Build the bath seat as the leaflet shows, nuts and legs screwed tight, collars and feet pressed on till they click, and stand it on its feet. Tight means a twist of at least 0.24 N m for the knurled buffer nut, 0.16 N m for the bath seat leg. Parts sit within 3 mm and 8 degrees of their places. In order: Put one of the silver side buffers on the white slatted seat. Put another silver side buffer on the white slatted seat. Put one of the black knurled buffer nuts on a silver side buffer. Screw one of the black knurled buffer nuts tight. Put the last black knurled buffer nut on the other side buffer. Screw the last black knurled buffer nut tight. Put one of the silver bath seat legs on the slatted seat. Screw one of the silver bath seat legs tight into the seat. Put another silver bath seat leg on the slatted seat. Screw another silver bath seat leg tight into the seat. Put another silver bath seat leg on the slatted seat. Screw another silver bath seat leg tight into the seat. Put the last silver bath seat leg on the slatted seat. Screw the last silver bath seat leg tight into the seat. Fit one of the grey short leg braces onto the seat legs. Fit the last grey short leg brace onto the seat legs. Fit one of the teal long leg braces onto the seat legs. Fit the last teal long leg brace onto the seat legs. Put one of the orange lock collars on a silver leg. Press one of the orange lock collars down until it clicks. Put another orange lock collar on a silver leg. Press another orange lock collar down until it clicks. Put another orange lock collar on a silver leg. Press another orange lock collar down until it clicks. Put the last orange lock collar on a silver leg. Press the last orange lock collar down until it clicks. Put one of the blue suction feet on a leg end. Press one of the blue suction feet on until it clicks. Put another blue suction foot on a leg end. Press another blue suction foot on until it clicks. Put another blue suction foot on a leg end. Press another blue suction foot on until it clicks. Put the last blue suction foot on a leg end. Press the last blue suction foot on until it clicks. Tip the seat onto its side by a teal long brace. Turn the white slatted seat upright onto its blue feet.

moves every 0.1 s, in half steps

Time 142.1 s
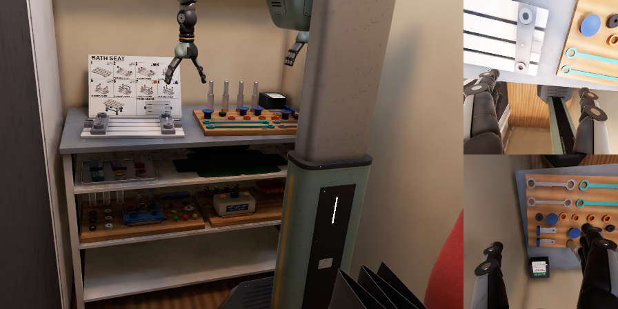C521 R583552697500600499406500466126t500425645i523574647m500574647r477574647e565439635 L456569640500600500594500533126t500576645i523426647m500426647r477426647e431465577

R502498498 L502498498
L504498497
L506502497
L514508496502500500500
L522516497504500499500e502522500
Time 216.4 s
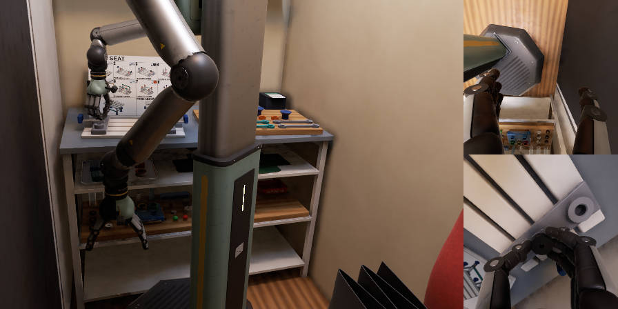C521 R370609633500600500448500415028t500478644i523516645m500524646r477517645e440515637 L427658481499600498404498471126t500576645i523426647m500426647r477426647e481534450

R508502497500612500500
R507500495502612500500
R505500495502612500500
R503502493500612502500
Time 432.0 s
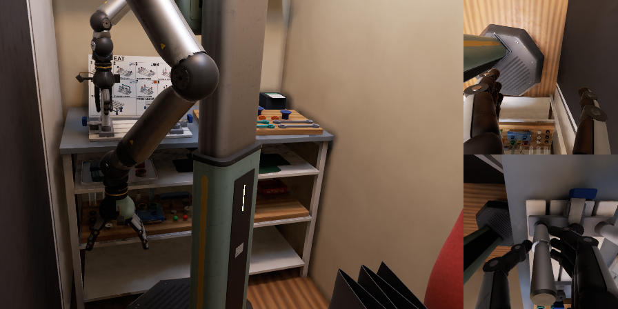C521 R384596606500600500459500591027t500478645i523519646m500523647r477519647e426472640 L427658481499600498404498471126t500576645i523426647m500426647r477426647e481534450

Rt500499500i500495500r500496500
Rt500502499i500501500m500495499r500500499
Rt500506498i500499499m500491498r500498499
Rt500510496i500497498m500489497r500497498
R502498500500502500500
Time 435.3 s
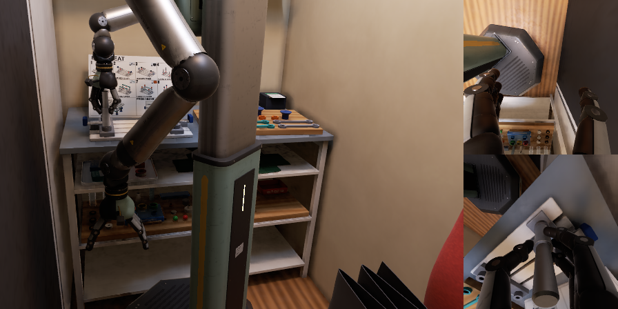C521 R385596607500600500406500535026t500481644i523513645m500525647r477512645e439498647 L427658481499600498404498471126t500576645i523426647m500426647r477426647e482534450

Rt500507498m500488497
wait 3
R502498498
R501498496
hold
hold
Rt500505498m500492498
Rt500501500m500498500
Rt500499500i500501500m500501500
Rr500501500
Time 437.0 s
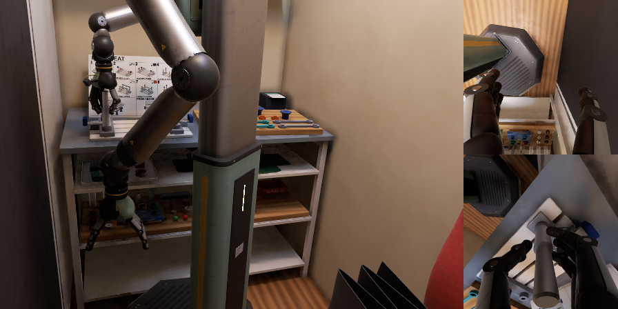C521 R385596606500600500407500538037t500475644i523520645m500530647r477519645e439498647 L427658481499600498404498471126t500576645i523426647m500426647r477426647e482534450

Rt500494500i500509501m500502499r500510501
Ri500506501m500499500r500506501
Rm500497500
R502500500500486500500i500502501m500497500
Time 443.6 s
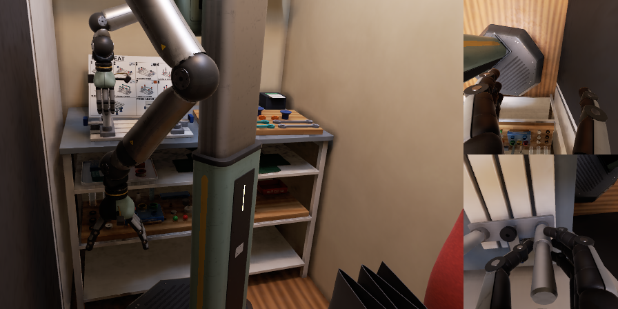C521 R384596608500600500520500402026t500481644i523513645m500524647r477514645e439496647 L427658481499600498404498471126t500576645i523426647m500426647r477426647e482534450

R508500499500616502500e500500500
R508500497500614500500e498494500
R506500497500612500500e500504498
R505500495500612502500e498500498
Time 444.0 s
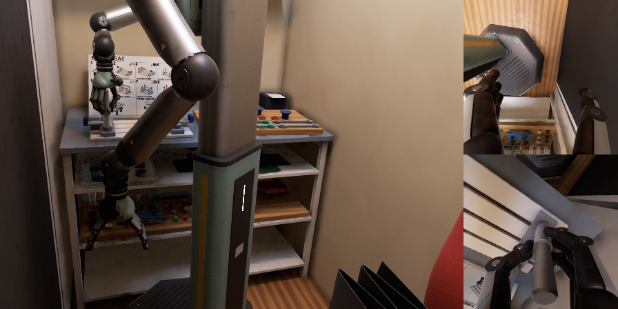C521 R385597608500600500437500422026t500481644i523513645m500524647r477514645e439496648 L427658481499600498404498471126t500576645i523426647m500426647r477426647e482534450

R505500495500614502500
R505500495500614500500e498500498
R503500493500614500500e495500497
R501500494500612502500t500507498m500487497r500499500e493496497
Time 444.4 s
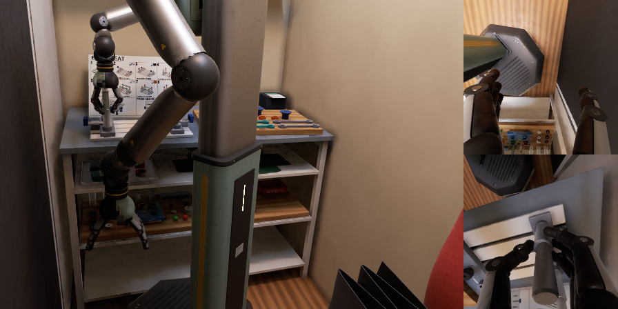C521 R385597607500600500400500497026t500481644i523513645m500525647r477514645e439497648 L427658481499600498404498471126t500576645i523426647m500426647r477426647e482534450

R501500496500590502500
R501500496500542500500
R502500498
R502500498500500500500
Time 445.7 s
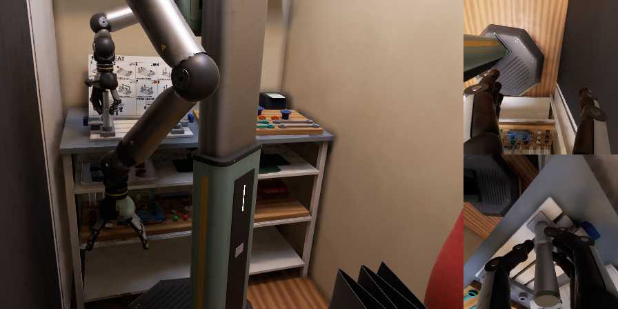C521 R385597607500600500407500537030t500480644i523515645m500527648r477515645e439497647 L427658481499600498404498471126t500576645i523426647m500426647r477426647e482534450

Rt500492500i500511501m500507499r500511501
Ri500511501m500505499r500511501
Rt500494500i500509501m500501499
Rt500497501i500505501m500497500r500505501
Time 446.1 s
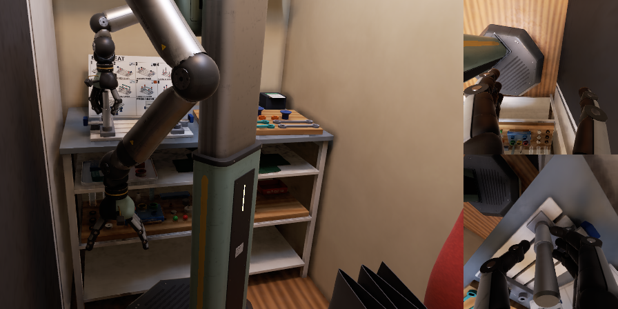C521 R385597607500600500407500537042t500473644i523525646m500532647r477525646e439497647 L427658481499600498404498471126t500576645i523426647m500426647r477426647e482534450

Rt500498501m500496500
R502498500500474500500
R502498502500428500500e490476500
R502498502500396500500
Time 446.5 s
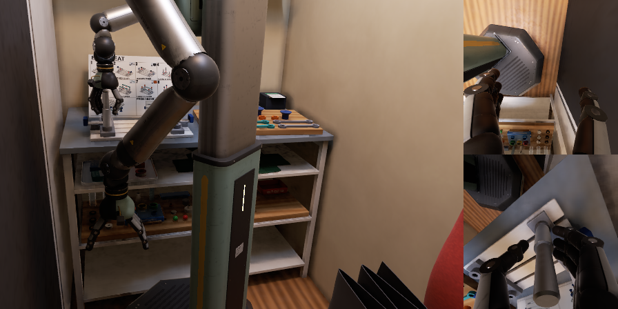C521 R385597607500600500401500513040t500471645i523527646m500529647r477528647e438495648 L427658481499600498404498471126t500576645i523426647m500426647r477426647e482534450

R500498502500386498500
R500498502500384498500
R498498502500384500500e485468496
R501498504500386500500
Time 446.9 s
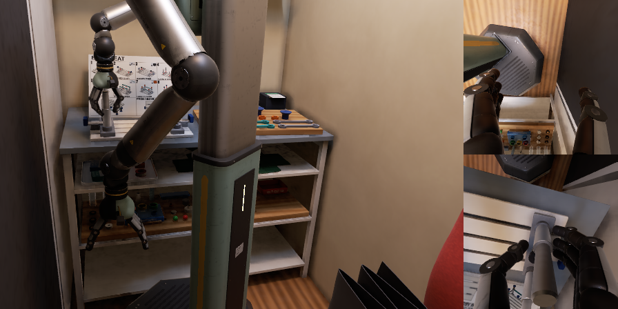C521 R385597608500600500426500432040t500470645i523528646m500528647r477528647e435488647 L427658481499600498404498471126t500576645i523426647m500426647r477426647e481534450

R500498502500386498500
R498498500500386498500e480466489
R496498501500386500500
R496498501500384500500
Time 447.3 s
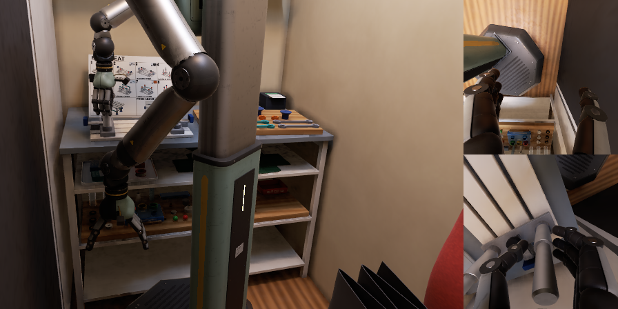C521 R384597608500600500505500400040t500470645i523528646m500528647r477528647e432481645 L427658481499600498404498471126t500576645i523426647m500426647r477426647e482534450

R498498498502384500500e479466483
R498498498502388500500
R497498496500386498500e490486489
R499498494500388498500e500502498
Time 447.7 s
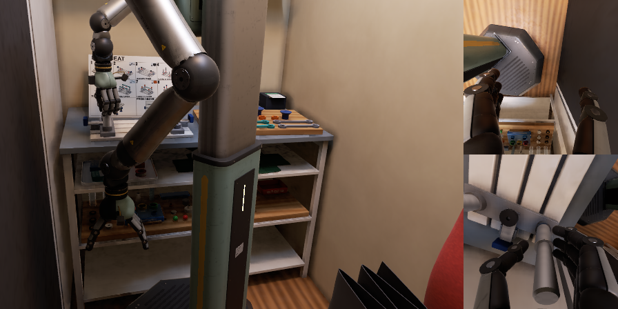C521 R383597608500600500579500439040t500470645i523528646m500528647r477528647e428476642 L427658481499600498404498471126t500576645i523426647m500426647r477426647e482534450

R501498496500384500500e498502498
R501498496500410500500e500506500
R502498498500456500500
hold
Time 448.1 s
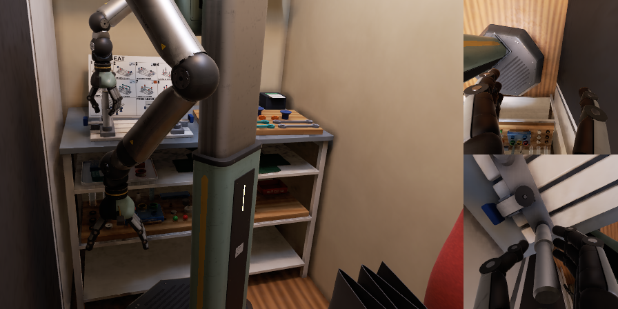C521 R383597607500600500600500497040t500470645i523528646m500528647r477528647e428477642 L427658481499600498404498471126t500576645i523426647m500426647r477426647e481534450

hold
hold
Rt500504500i500497500m500496500r500496500
Rt500505500i500495500m500495500r500495500
Rt500505500m500495500r500495500
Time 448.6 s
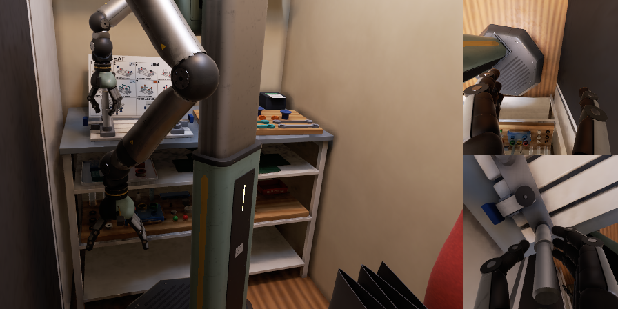C521 R383597607500600500600500497037t500473645i523526646m500527647r477525647e428477642 L427658481499600498404498471126t500576645i523426647m500426647r477426647e481534450

Rt500505500i500495500m500500499r500495500
Rt500505500i500495500m500501499r500495500
Rt500505500r500495500
Rt500505500i500495500r500495500
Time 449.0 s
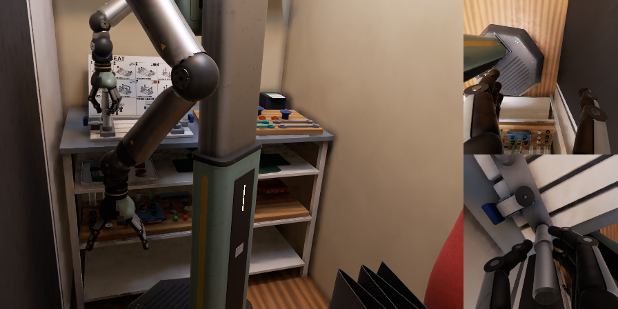C521 R383597607500600500600500497032t500478645i523520646m500528646r477520647e428477642 L427658481499600498404498471126t500576645i523426647m500426647r477426647e481534450

Rt500505500i500495500r500495500
Rt500505500m500500501r500495500
Rt500505500i500495500r500495500
Rt500500499i500495500r500495500
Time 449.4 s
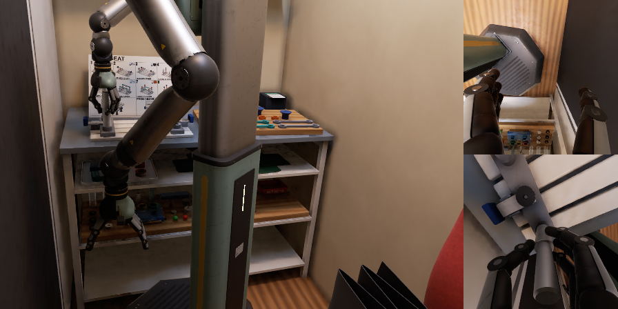C521 R383597607500600500600500497029t500482645i523515646m500528647r477514647e428476642 L427658481499600498404498471126t500576645i523426647m500426647r477426647e481534450

Rt500499500r500495500
Ri500495500m500500499r500495500
Ri500495500r500495500
Ri500495500r500495500
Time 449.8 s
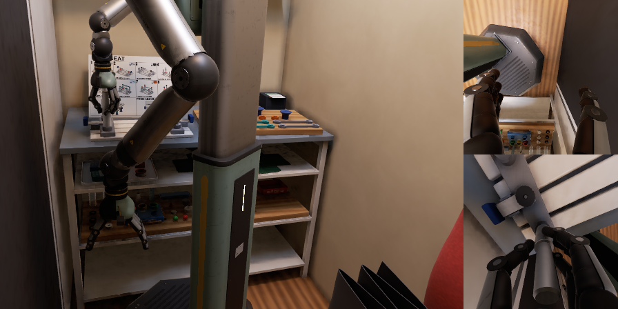C521 R383597607500600500600500497030t500481645i523510647m500528647r477509647e428476642 L427658481499600498404498471126t500576645i523426647m500426647r477426647e481534450

Ri500495500r500495500
Rt500505498i500498499m500498500r500498499
Rt500512495i500496497m500494499r500496497
Rt500514494i500495497m500493499r500495497
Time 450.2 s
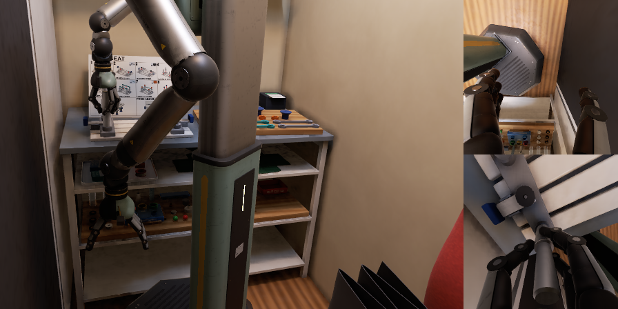C521 R383597607500600500600500497028t500482645i523506646m500528646r477505646e428477642 L427658481499600498404498471126t500576645i523426647m500426647r477426647e481534450

Rt500513495i500496498r500496498
R502498500500524500500t500515494i500496499m500491498r500496498
R504498501500568500500t500517493m500489497r500496498
R505498503500600502500t500518492i500496499m500486497r500495498
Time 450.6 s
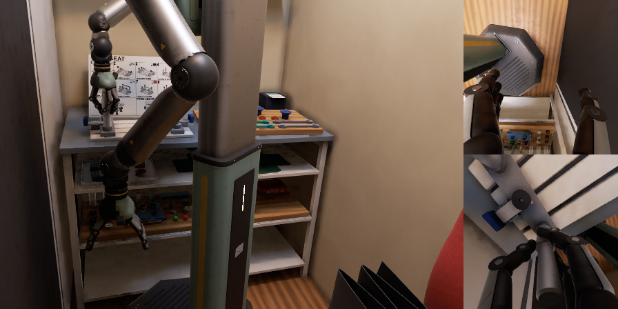C521 R383597607500600500596500473025t500485644i523502644m500529646r477500643e429479643 L427658481499600498404498471126t500576645i523426647m500426647r477426647e482534450

R505498505500608502500t500520490i500496498m500483496r500495498
R507498505500610502500t500521489i500495498m500481495r500495498
R507498505500608502500t500522488m500479494r500496498e518528511
R507498503500590502500t500523487m500477493r500496498
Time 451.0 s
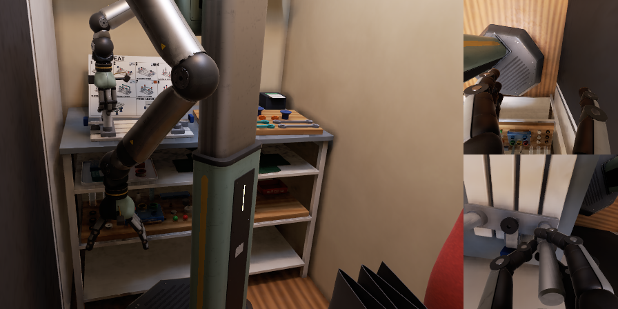C521 R384597609500600500546500411025t500488643i523498643m500530647r477495641e434486646 L427658481499600498404498471126t500576645i523426647m500426647r477426647e482534450

R504498501500562500500t500522488i500499500m500476493r500497499
R504498499500538500500m500475493
R504498497502532502500t500522488m500474493
R504498497502532502500
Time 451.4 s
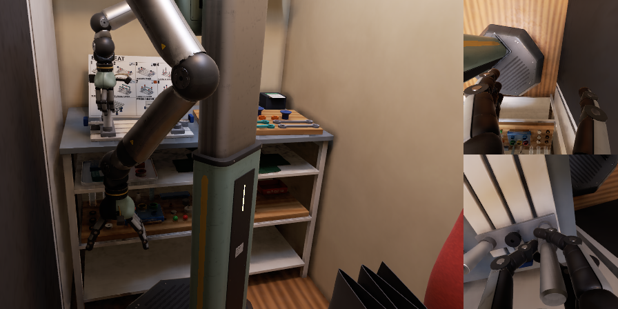C521 R385597609500600500510500401024t500489643i523498643m500531647r477492640e436489647 L427658481499600498404498471126t500576645i523426647m500426647r477426647e481534450

R502498498500532500500
R502498500500532500500
R502498498502532502500i500500501
R502498498502530502500
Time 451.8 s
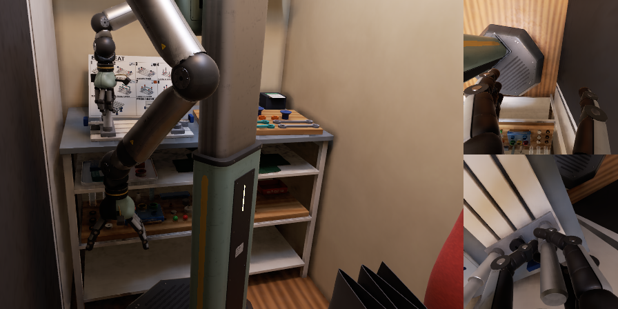C521 R385597609500600500486500401024t500489643i523498643m500531647r477492640e437491648 L428658481499600498404498471126t500576645i523426647m500426647r477426647e481534450

R504498497502532500500e500500500
R504498499502532500500
R504498499502532500500
R504498499500532500500m500473492
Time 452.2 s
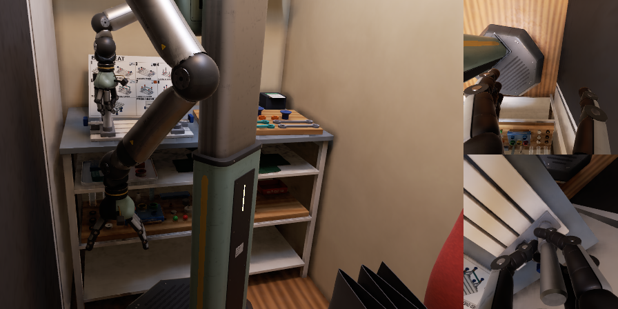C521 R386597609500600500463500407024t500489643i523498644m500531647r477492640e438492648 L427658481499600498404498471126t500576645i523426647m500426647r477426647e482534450

R504498499500532500500
R502498500502528500500
R502498498502518500500
R502498498502514500500
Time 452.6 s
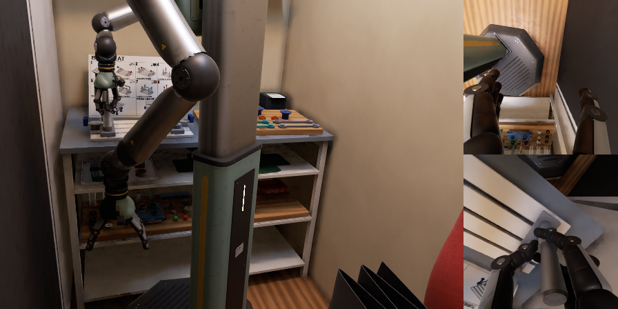C521 R386597609500600500446500416024t500489643i523498644m500531647r477492640e439494649 L428658481499600498404498471126t500576645i523426647m500426647r477426647e482534450

R502498500500498500500
hold
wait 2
Ri500501501m500472491
Rt500517491i500501500m500479494
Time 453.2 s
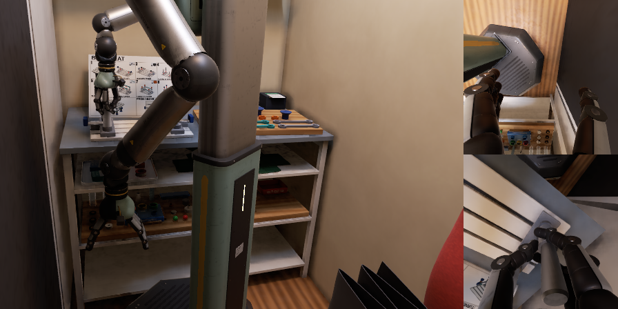C521 R386597609500600499447499415026t500489643i523499644m500533647r477492640e439494649 L427658481499600498404498471126t500576645i523426647m500426647r477426647e482534450

Rt500507497i500501500m500491498
Rt500499500i500500499m500500501
Rr500501500
Rt500499500i500501500m500500501r500502500
Ri500502500m500500499
Rt500498500i500504501m500502500r500504501
Rt500492500i500511502m500506499r500511503
Rt500486500i500520502m500510499r500518504
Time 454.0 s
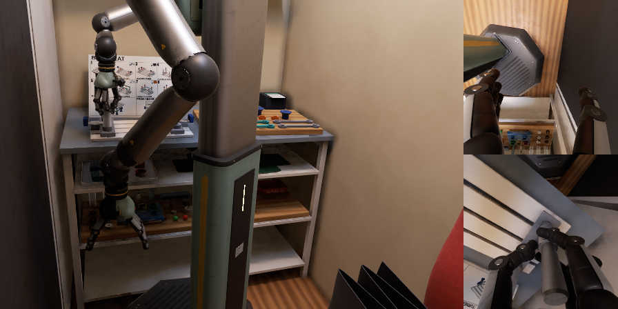C521 R386597609500600499447500415035t500484644i523504645m500537647r477498641e439494649 L427658481499600498404498471126t500576645i523426647m500426647r477426647e482534450

Rt500485501i500528502m500511500r500523505
Rt500487501i500533500m500509500r500525504
Ri500526499m500505500r500521503
Ri500508500m500501499r500515501
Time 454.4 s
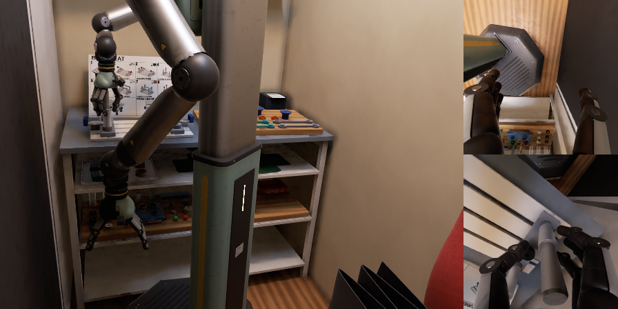C521 R386597609500600500447500415058t500471645i523537645m500546647r477524646e439494649 L427658481499600498404498471126t500576645i523426647m500426647r477426647e482534450

Ri500497501m500499500
Rt500498500i500492501m500498500r500504500
Rm500497500
Rm500497500
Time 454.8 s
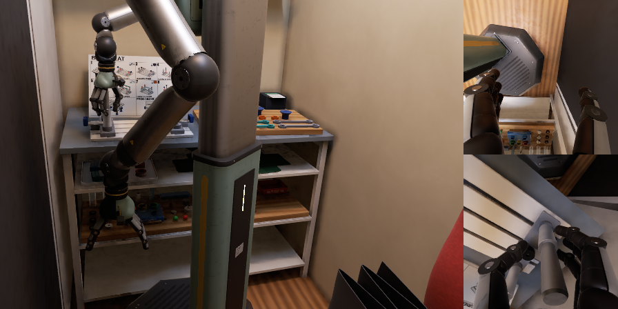C521 R386597609500600500447500415057t500469645i523530646m500543646r477530646e439494649 L427658481499600498404498471126t500576645i523426647m500426647r477426647e482534450

Rm500497500
Rm500497500
Rm500496500
hold
Rm500496500
hold
Rm500497500
Rm500497500
Rm500496500
hold
Rm500496500
